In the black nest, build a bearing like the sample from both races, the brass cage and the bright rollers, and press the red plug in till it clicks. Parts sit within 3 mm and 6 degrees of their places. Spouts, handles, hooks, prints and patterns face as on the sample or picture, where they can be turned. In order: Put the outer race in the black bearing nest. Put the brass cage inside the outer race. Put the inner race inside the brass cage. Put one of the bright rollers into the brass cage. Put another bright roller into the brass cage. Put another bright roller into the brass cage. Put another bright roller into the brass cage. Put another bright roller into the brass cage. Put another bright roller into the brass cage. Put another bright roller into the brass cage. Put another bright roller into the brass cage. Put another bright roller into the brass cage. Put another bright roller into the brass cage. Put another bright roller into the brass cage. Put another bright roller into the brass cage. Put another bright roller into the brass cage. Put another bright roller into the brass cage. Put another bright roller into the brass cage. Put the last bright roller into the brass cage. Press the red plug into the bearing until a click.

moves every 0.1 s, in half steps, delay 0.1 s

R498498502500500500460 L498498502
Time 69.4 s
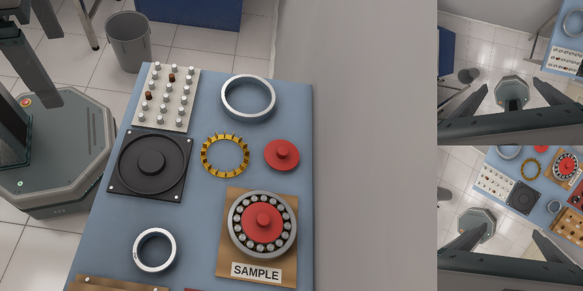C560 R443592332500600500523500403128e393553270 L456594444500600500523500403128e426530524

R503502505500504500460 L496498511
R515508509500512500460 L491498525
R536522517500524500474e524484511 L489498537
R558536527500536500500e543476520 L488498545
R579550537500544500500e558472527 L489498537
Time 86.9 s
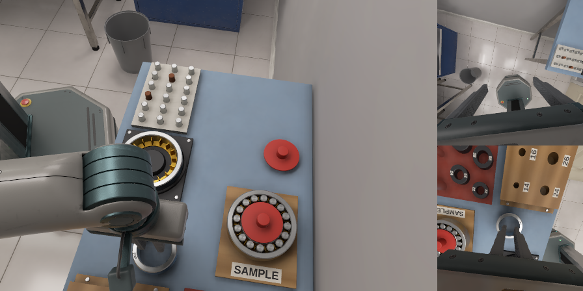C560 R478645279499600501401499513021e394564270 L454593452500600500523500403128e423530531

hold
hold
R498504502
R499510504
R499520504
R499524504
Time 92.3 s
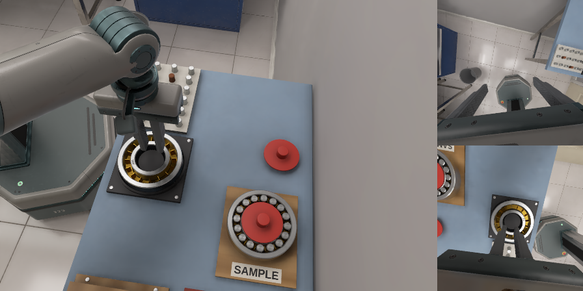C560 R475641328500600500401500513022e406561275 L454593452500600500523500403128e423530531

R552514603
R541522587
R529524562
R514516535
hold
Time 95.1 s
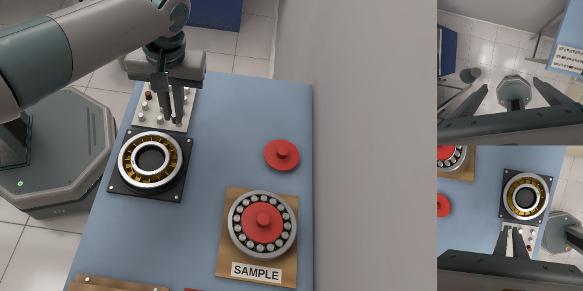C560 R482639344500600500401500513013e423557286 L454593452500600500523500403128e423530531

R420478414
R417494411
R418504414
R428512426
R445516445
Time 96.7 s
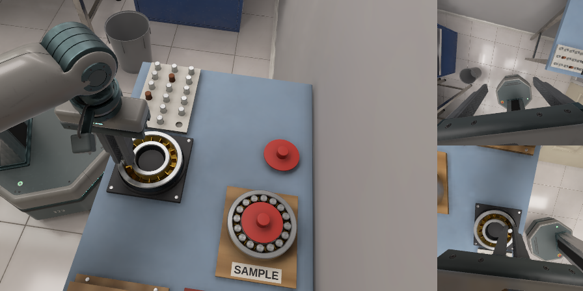C560 R460642320500600500401500513013e392565269 L454593452500600500523500403128e423530531

R498510502
R498504502500500498510
R498500502500500500509
hold
hold
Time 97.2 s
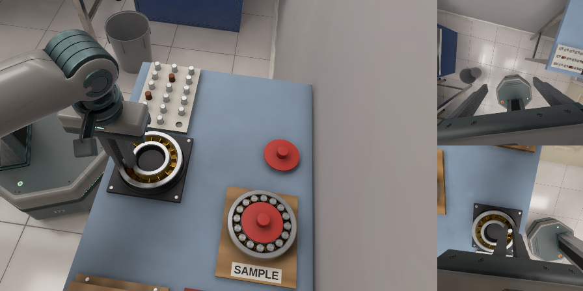C560 R460645320500600500401500513013e392565269 L454593452500600500523500403128e423530531

hold
hold
R497496504
R503488515
R514480535
R530472569
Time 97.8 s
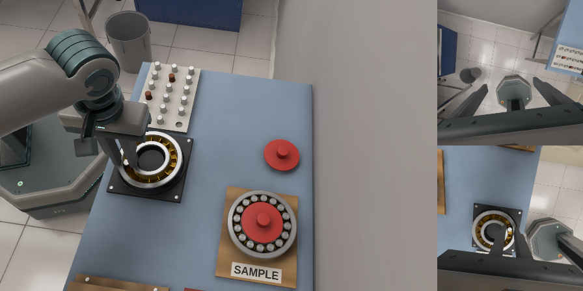C560 R461644320500600500401500513022e393565270 L454593452500600500523500403128e423530531

R545472598e596470542
R554488618e619466559
R555506620e622468567
R544520602
R531524573500500498500
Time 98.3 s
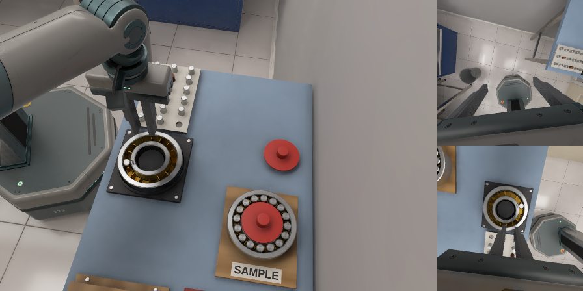C560 R470641339499600500401499513022e412559278 L454593452500600500523500403128e423530531

R517518542
hold
hold
hold
hold
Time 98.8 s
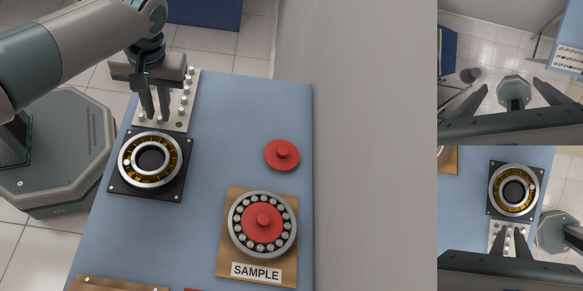C560 R474645348500600500401500513022e421559284 L454593452500600500523500403128e423530531

R498502502
R498508500
R498512500
R498514500
hold
R498504502
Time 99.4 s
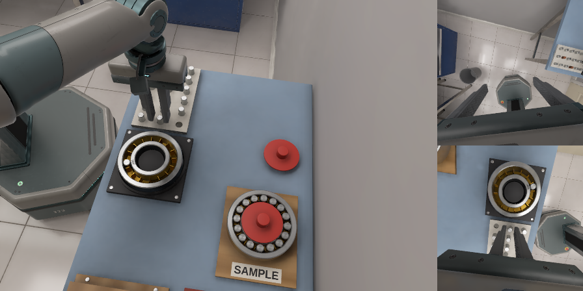C560 R474647348500600500401500513022e421559284 L454593452500600500523500403128e423530531

hold
R498498502500500500488
hold
hold
hold
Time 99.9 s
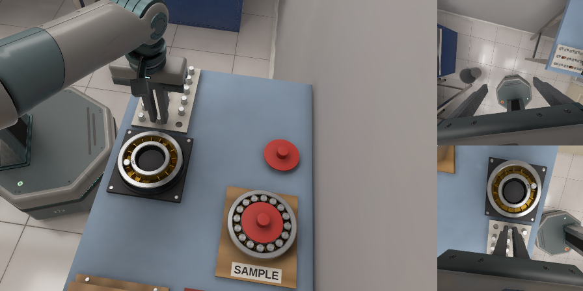C560 R474648348500600500401500513013e421559285 L454593452500600500523500403128e423530531

R498496502500500500496
R498484502
R496468499
R494448491
R486436475
R479444449
R469462423
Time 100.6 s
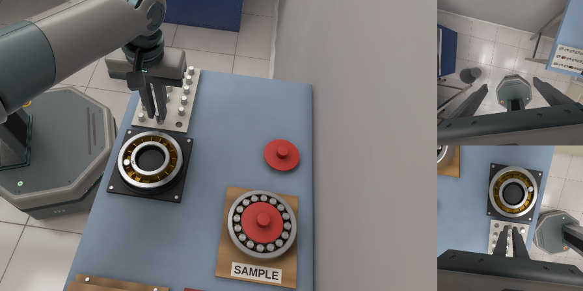C560 R474641347500600500401500513013e419558283 L454593452500600500523500403128e423530531

R463482404
R459492393
R457500392
R460504399
R468508421
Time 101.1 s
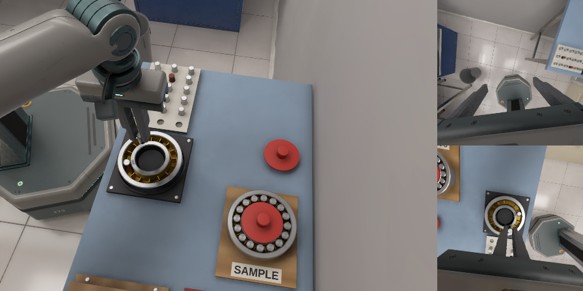C560 R467637328500600501401500513013e401562273 L454593452500600500523500403128e423530531

R478510443
R487506469
R492502486
hold
hold
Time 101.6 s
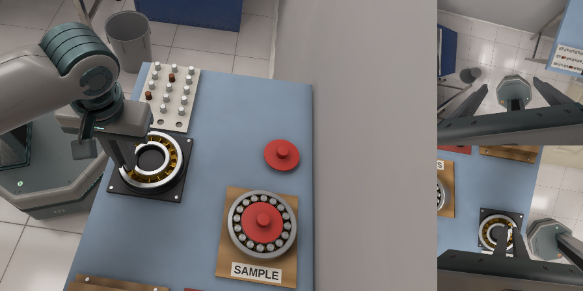C560 R463639316500600500401500513013e391564269 L454593452500600500523500403128e423530531

hold
R498504502
R498510502
R498518502
R498522502
R498524502
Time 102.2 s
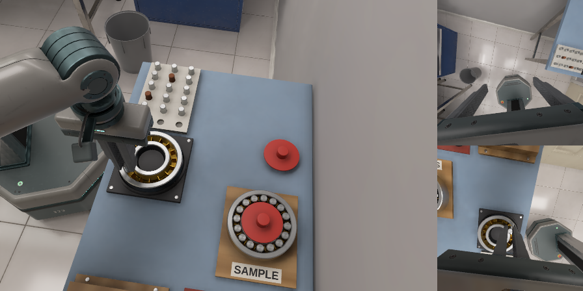C560 R462640316500600500401500513013e391565269 L454593452500600500523500403128e423530531

R498520502
R498512502
R498504502500500498510
R498500502500500500509
hold
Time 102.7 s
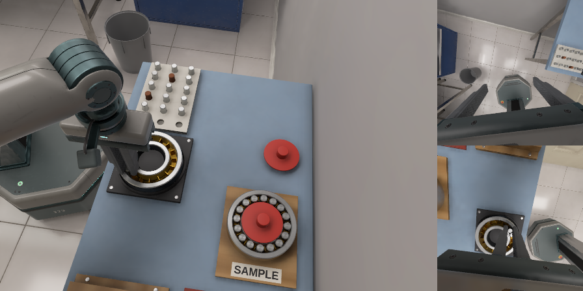C560 R462645316500600500401500513023e392565269 L454593452500600500523500403128e423530531

hold
R498496502
R497490506
R498484512
R499480536
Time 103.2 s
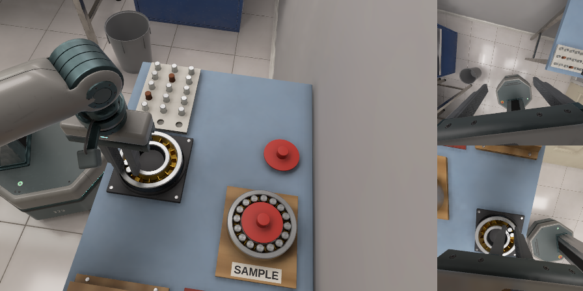C560 R462644316499600500401499513022e392565269 L454593452500600500523500403128e423530531

R501480563
R502484598e566480526
R504492621e585474538
R504502631e599474547
R503510627e600476553
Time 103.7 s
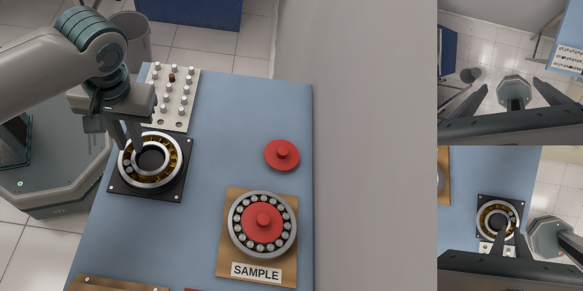C560 R463641330500600500401500513022e401562273 L454593452500600500523500403128e423530531

R500516602 L498498502
R499516573
R497512540
hold
hold
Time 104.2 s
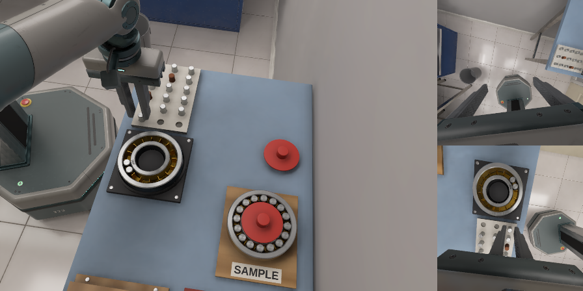C560 R464644349500600500401500513022e416559281 L454593452500600500523500403128e423530531

hold
hold
R500504502
R500510502
R498514502
R498514502
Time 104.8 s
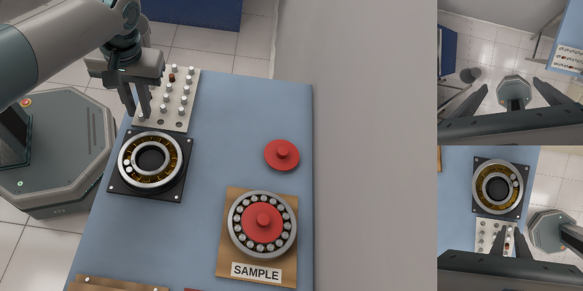C560 R464646350500600500401500513022e417559281 L454593452500600500523500403128e423530531

hold
R498504502
hold
R498498502500500498488
hold
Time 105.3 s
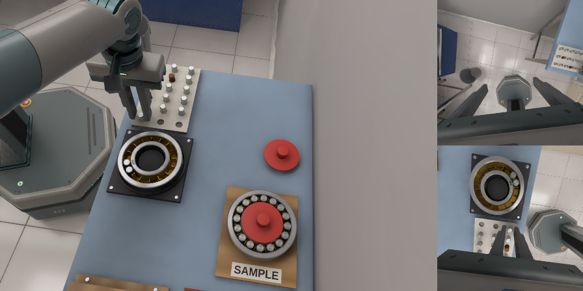C560 R464648350500600500401500513022e417560282 L454593452500600500523500403128e423530531

hold
hold
R498496502498500500496
R498486502
R498474500
